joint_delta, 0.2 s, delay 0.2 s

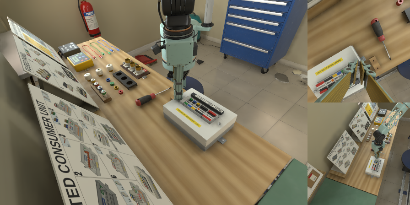R joints -21 39 98 0 43 -95, 780 282 91, 0 0 -100, -90 -43 -1, 7. Torso joints 41. Base. Camera 1275 465 534, -63 -39 -67, -44 89 -10

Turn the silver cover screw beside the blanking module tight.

R500497507503497881498 B500500500
